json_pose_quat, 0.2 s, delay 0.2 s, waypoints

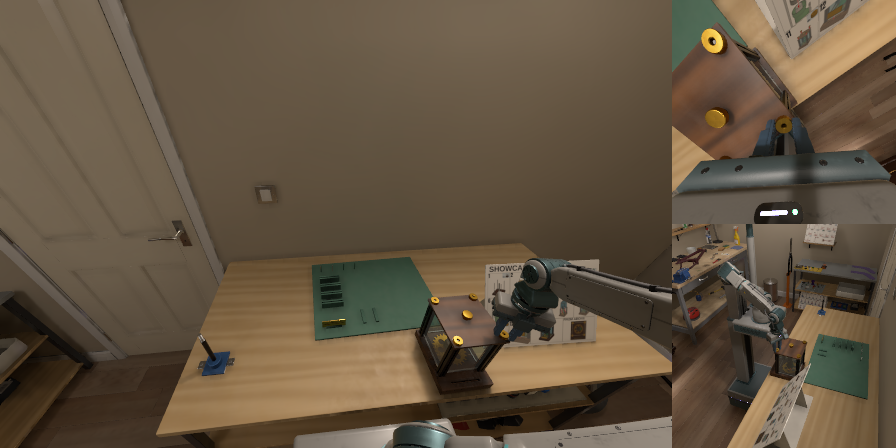R 313 -343 230, 1 0 -100, -52 -85 0, 24. Base. Camera 11 143 811, 83 -7 -55, -9 -100 0
{"arm": {"position": [0.313, -0.343, 0.230], "rotation": [0.001, -0.963, 0.270, -0.004], "gripper": 0.024}, "base": [0.000, 0.000, 0.000]}

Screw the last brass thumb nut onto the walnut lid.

{"arm": {"position": [0.313, -0.343, 0.227], "rotation": [0.002, -0.963, 0.270, -0.003], "gripper": 0.012}, "base": [0.000, 0.000, 0.001]}
